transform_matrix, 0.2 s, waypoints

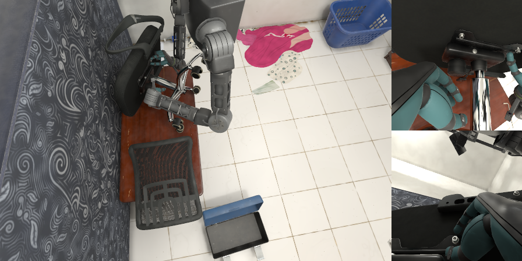R 287 -106 684, 97 11 20, -19 -9 98, 15, tips 15 25 124, 15 66 125, 7 43 69, -10 40 65. L 288 93 667, -69 -38 -62, -73 42 55, 22, tips 15 -29 124, 21 -66 126, 4 -66 125, -12 -66 122. Base. Camera 322 795 1839, -12 -32 -94, -95 32 1
right matrix: -0.126 -0.194 0.973 0.287 0.990 -0.092 0.109 -0.106 0.068 0.977 0.203 0.684; gripper: 0.015; thumb: 0.015 0.025 0.124; index: 0.015 0.066 0.125; middle: 0.007 0.043 0.069; ring: -0.010 0.040 0.065
left matrix: -0.054 -0.726 -0.686 0.288 -0.826 0.418 -0.379 0.093 0.562 0.546 -0.622 0.667; gripper: 0.022; thumb: 0.015 -0.029 0.124; index: 0.021 -0.066 0.126; middle: 0.004 -0.066 0.125; ring: -0.012 -0.066 0.122
base: 0.000 0.000 0.000

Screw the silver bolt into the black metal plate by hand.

right matrix: -0.107 -0.085 0.991 0.284 0.993 0.038 0.111 -0.103 -0.047 0.996 0.081 0.684; gripper: 0.011; thumb: 0.015 0.028 0.124; middle: 0.007 0.044 0.070; ring: -0.010 0.040 0.066
left matrix: -0.054 -0.726 -0.686 0.288 -0.826 0.418 -0.378 0.093 0.561 0.546 -0.622 0.667; thumb: 0.015 -0.028 0.124
